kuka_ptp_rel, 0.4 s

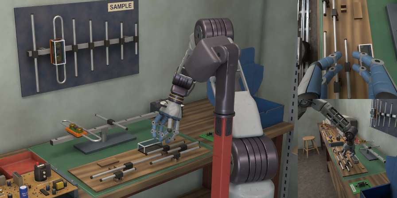R joints 25 41 92 27 60 -38, 869 -157 82, 3 42 -91, 100 -7 0, 24, tips 18 -20 146, 18 20 147, -18 20 146, -18 -20 147. Torso joints 318. Base. Camera -452 968 806, 74 -60 -31, -63 -78 0

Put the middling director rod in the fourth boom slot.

PTP_REL {A1 0.17, A2 0.36, A3 0.12, A4 -0.25, A5 0.23, A6 -1.24}
